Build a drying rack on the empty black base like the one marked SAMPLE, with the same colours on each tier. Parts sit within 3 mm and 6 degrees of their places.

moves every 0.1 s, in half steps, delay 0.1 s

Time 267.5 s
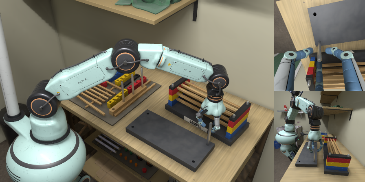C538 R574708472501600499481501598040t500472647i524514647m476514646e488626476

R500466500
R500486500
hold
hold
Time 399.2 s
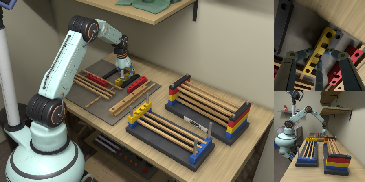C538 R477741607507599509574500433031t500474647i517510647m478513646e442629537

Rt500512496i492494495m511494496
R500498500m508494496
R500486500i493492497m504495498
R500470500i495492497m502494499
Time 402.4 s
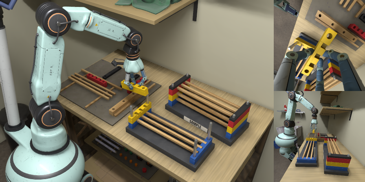C538 R497698526501600497554502584023t500475646i512511645m486511644e428597490

R571480424495442505500
R572484430495442505500
R572488432495444505500
R572492434495444505500
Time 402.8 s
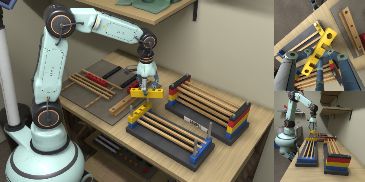C538 R513693508499600494508507599023t500475646i512511645m486511644e436599490

R573494438497442504500
R571494441497442504500
R569496439497442504500
R569500439497442504500
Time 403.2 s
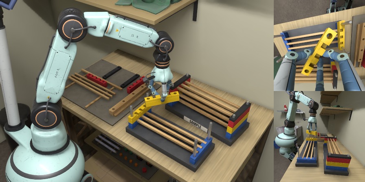C538 R529692494498600491465508593023t500475646i512511645m486511644e447604488

R565500439497444506500
R563500440497444506500
R557502442497448506500
R544502452499458504500
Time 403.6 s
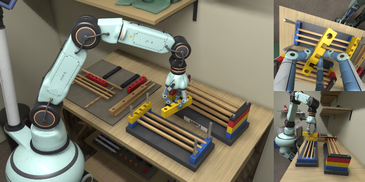C538 R542693481497599488431506572023t500475646i512511645m486511644e459611485

R530502466498472502500
R514500484498484500500
R503500496
hold
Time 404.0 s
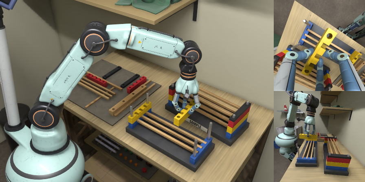C538 R546693476497599487421506561023t500475646i512511645m486511644e463613483

Ri496492497
R504500498
R520506483
R538512467502502500500
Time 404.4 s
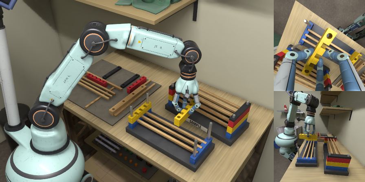C538 R548693475498599487421506561023t500475646i512510645m486511644e464614483

R556518451
R567522441
R556522451500500498500
R540520467
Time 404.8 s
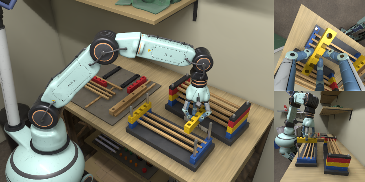C538 R559697465497599488422505562023t500475646i512510645m486511644e475624477

R518516484
R505518495
R500520500
R500522500
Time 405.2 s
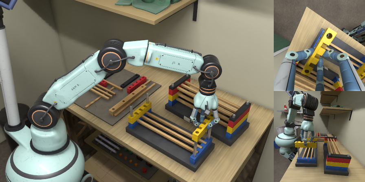C538 R562701462498599488422506562023t500475646i512510645m486511644e478627476

R500516500
hold
hold
hold
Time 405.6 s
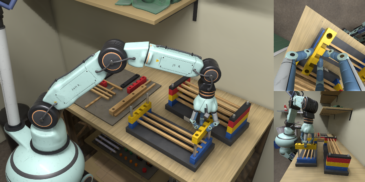C538 R562704462498599488422506562023t500475646i512510645m486511644e478627476

R500522500500502500500
R500546500
R500564500
R500566500
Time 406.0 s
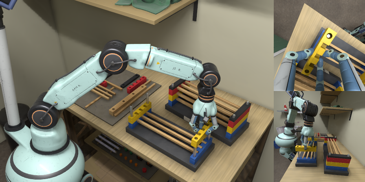C538 R562712462498599488422506563023t500475646i512510645m486511644e480629476

R500562500500502498500
R500556500
R500542500i495494497
R500534500
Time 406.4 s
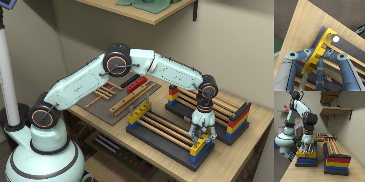C538 R562724462498599488423507563023t500475646i512510645m486511644e482632476

R500518500
hold
R500500500
hold
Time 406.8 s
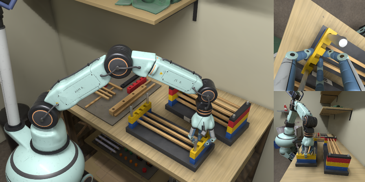C538 R562727462498599488423507563023t500475647i512511644m486511644e482633476

Rt500507498i497495498m502497499
Rt500502499i499498499m501499499
Rt500499500i501501500m499501500
Rt500497500i503502500m497502500
Rt500495499i505502500m495502500
Rt500495500i512504502m492503502
Rt500498500i511503502m492502502
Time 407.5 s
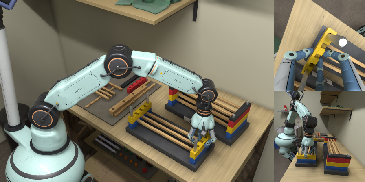C538 R562727462498599488423507563033t500470646i517513645m482513644e482633476

Rt500501500m493502502
R500498500
R500486500t500501500i502500500m497501501
R500472500
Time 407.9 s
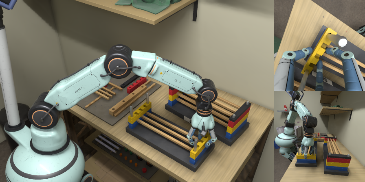C538 R562726462498599488423507563042t500470646i524515646m476515646e482633476

R500458500
R500452500
R500460500
R500472500
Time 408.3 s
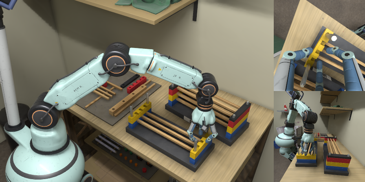C538 R562717462499599488423507563043t500471646i525515646m475515646e480630476

R500486500
hold
hold
hold
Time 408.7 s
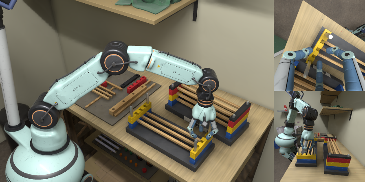C538 R562715462499599488423507563043t500471646i525515646m475515646e480629476

R483490512502504500500t500504500i497498500m503498500
R465478527502508500500
R441472544502514498500t500505500i497498500m503498500
R424478556502518498500t500504500i497498500m504498500
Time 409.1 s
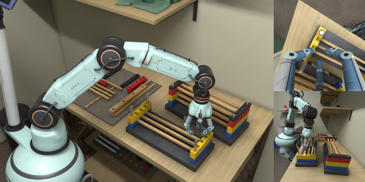C538 R553711469499599489428507569035t500475646i522513646m478513646e473622479

R417482561502522498500t500504500i497498500m503498500
R415484563502524498500t500501500
R416486565502524500500t500505499i494496498m506496498
R416490565502524500500t500501500i499499500m501499500
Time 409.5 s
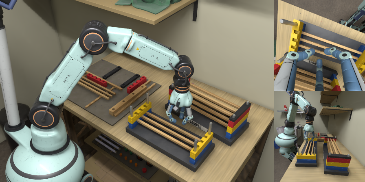C538 R537708481499599490440508579028t500478646i519511646m481511646e458610485

R416492567502526500500t500505498i495497498m505497498
R416492565504526499500t500498500i501501501m498501501
R418492567504528498500t500498501
R416492569502530498500
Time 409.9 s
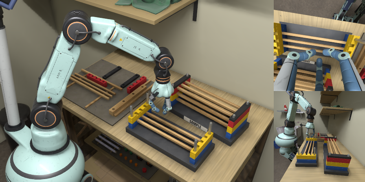C538 R517706497500600492460507591026t500479646i518510646m482511646e443602489

R418494569502530500500
R420496569504530499500
R420498571504532499500
R420502573502532500500
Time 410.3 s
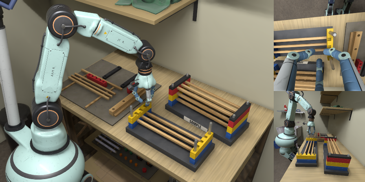C538 R502705510500600493479506597027t500478647i518511646m481511646e431598490

R420506573502532500500
R423508574504532499500
R425510574504530499500
R425514574502528500500
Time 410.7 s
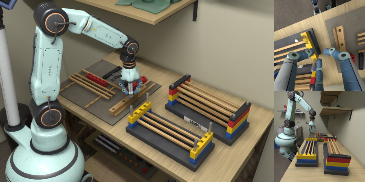C538 R485707526500600495502505600028t500478647i518511646m481511646e424596490

R425518574502528500500
R425520576504528499500
R427520576504526499500
R427522576504524499500
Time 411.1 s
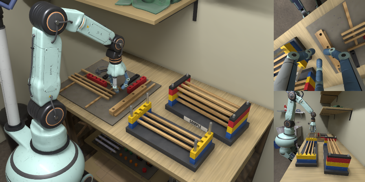C538 R466711544501600496525503597028t500478647i518511646m481511646e422596492

R427526576502524502500
R429528576502522502500
R431528575504522499500
R429528578504522499500
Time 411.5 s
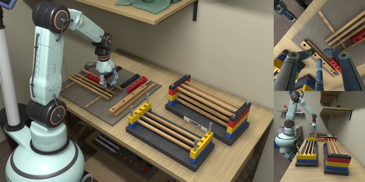C538 R453716558501600497539502592028t500478647i518511646m481511646e423598500

R429530576502520502500
R429532576502520502500
R429534578504520499500
R431536575504520499500
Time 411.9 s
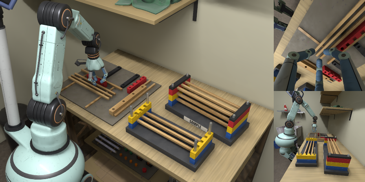C538 R435724576501600499554500584028t500478647i518511646m481511646e423603512

R434536571502520502500
R438538566502518502500
R454534550502512500500
R470528534502508500500
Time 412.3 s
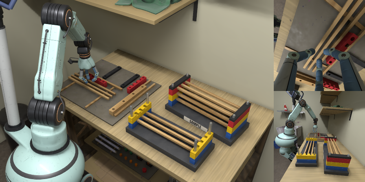C538 R424731588501600499563500577028t500478647i518511646m481511646e420609524

R486516516
hold
hold
hold
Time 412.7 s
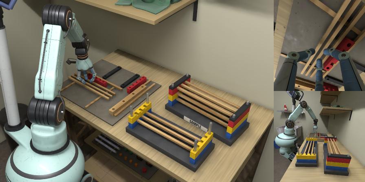C538 R422733590501600500565500576028t500478647i518511646m481511646e420611526

R500522498502500502500
R498542496
R498546496
R498536498
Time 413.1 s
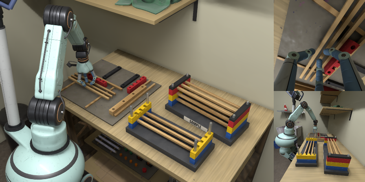C538 R422740589500600501565499576028t500478647i518511646m481511646e420613530

R498520498
R498506496
R497500494
R495500495
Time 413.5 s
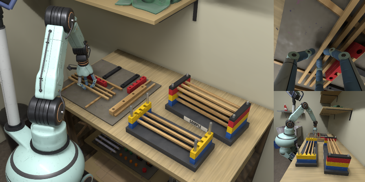C538 R422742589500600501565499576028t500478647i518511646m481511646e420614531

R498504500
R502508504
R504510503
R502510502
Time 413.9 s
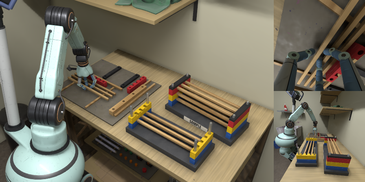C538 R422744589500600501565499576028t500478647i518511646m481511646e420615532

R500506500
hold
hold
Rt500505500i497498500m504498500
hold
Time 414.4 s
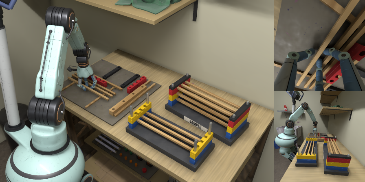C538 R422744589500600501565499576027t500479647i518511646m481511646e420615532

Rt500506500i496498500
Rt500506500i496498500m504498500
Rt500501500i496498500m504498500
Ri501500500m504497500
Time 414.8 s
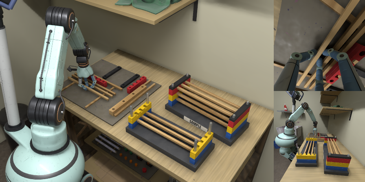C538 R422744589500600501565499576018t500484648i514509647m485509647e420615532

Rm505496500
Rt500502499i500499499m501499499
Rt500506498i494496498m504497498
Rt500509497i491495497m506496496
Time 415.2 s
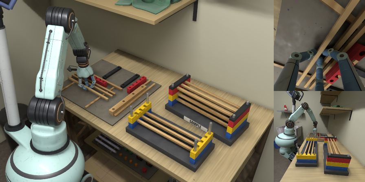C538 R422744589500600501565499576016t500483647i514509646m488508647e420615532

R500492500t500508497i493495497
R500478500i496495498m505495497
R500466500i496495497m504495497
R500458500
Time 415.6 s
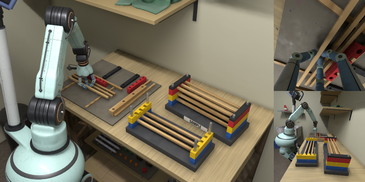C538 R422739589500600501565499576011t500484647i510508645m490508646e420613530

R500460500
R500466500
R500478500
hold
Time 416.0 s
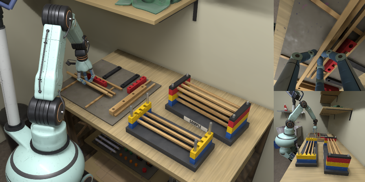C538 R422733589500600501565499576011t500484647i510508645m491508645e420610525

R500498502
hold
hold
R516486486
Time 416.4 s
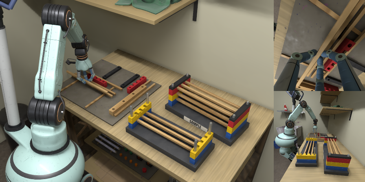C538 R422733589500600501565499576011t500484647i510508645m491508645e420610525

R535472471
R555468453498502500500
R571472439498504500500
R580476429498504500500
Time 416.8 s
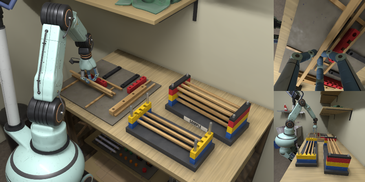C538 R435726578500600500566500575011t500484647i510508645m491508645e423605516

R582478427
R581480425496498499500
R579480423
R579480421496496501500
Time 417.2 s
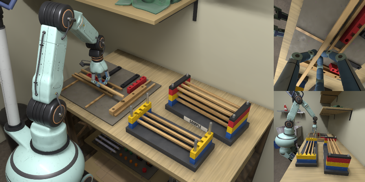C538 R450722563500600499565501576011t500484647i510508645m491508645e425600505

R577480422496494501500
R577480422496492499500
R575480420496490499500
R575480420496490499500
